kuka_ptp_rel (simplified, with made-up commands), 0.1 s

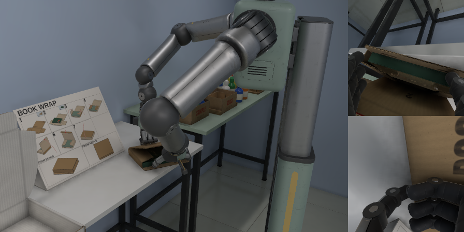R joints 78 22 -116 89 -62 -15 29, 491 -136 33, 5 -7 -100, -61 79 -9, 0, tips 0 0 145, 23 11 107, 0 11 108, -23 11 108. L joints 49 43 -115 112 7 -20 -24, 344 -18 38, 26 -72 -65, 81 53 -26, 120, tips 0 69 145, 23 -67 147, 0 -68 147, -23 -68 147. Torso joints 819. Base. Camera 43 1305 704, 21 -92 -34, -97 -23 4

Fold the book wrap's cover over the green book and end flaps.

R: PTP_REL {A1 -0.07, A2 -0.71, A3 -0.36, A4 0.08, A5 -0.64, A6 -1.28, A7 1.12}
L: PTP_REL {A1 -1.42, A2 0.75, A3 -0.27, A4 2.74, A5 2.07, A6 -4.19, A7 -1.76}
L: GRIP(109.0)
L: SET_thumb({thumb_x 0.0, thumb_y -2.2, thumb_z 0.0})
L: SET_index({index_x 0.0, index_y 3.0, index_z 0.0})
L: SET_middle({middle_x 0.0, middle_y 2.2, middle_z 0.0})
L: SET_ring({ring_x 0.0, ring_y 2.6, ring_z 0.0})
